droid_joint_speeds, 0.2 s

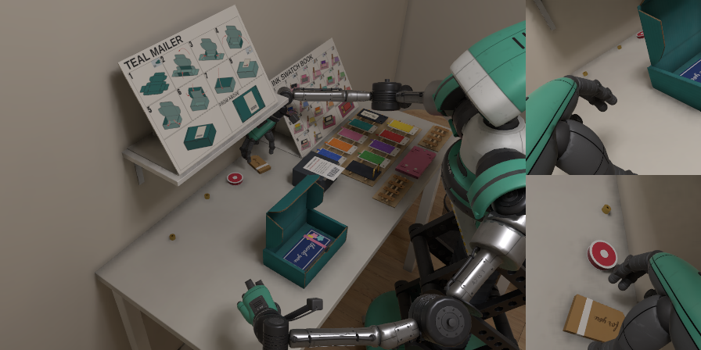R joints 59 46 -45 62 78 -59 -29, 641 -344 58, -1 2 -100, 87 49 0, 72, tips 15 4 124, 24 91 125, 6 90 125, -10 40 66, -21 39 59. L joints 56 45 -27 54 105 -86 -58, 572 318 122, -11 -42 -90, -56 78 -29, 85, tips 15 3 124, 24 -97 125, 7 -97 125, -10 -40 66, -22 -39 59. Torso joints 254. Base. Camera 524 1011 1112, 6 -76 -64, -100 -7 -1

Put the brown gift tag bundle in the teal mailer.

[0.01, -0.03, 0.00, -0.06, 0.00, 0.01, -0.04, 0.25, 0.000, 0.000, 0.000, 0.000, 0.000, 0.000, 0.000, 0.000, 0.000, 0.000, 0.000, 0.000, 0.000, 0.000, 0.000, 0.01, -0.01, 0.00, -0.02, 0.00, 0.00, -0.01, 0.12, 0.000, 0.000, 0.000, 0.000, 0.000, 0.000, 0.000, 0.000, 0.000, 0.000, 0.000, 0.000, 0.000, 0.000, 0.000, 0.000, 0.000, 0.000, 0.00]
